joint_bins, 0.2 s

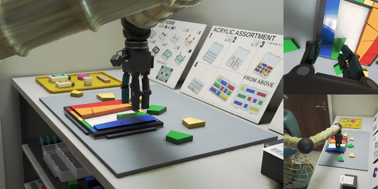R joints 121 45 59 117 -74 -73 -100, 650 -168 937, 1 0 -100, 28 96 1, 57. Torso joints 559. Base. Camera -28 -915 1236, 66 70 -27, 73 -68 3

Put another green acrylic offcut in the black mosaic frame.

131 144 125 127 126 121 102 161 129 128 128 128
